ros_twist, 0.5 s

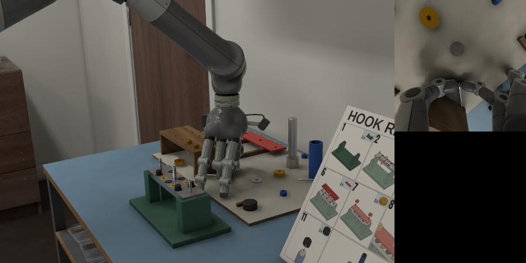R 683 -89 15, -6 -4 -100, -82 -57 7, 6, tips 0 -17 157, 30 104 171, 0 12 159, -30 105 172. Base. Camera -24 -1138 540, 49 82 -31, 85 -53 -5

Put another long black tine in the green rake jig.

twist: {linear: {x: -0.038, y: -0.044, z: 0.106}, angular: {x: 0.00, y: 0.00, z: 0.00}}
gripper: {position: 0.000}
thumb: {thumb_x: 0.000, thumb_y: 0.004, thumb_z: -0.001}
index: {index_x: 0.000, index_y: -0.012, index_z: 0.005}
middle: {middle_x: 0.000, middle_y: -0.002, middle_z: 0.001}
ring: {ring_x: 0.000, ring_y: -0.007, ring_z: 0.002}
cmd_vel: {linear: {x: 0.000, y: 0.000}, angular: {z: 0.000}}
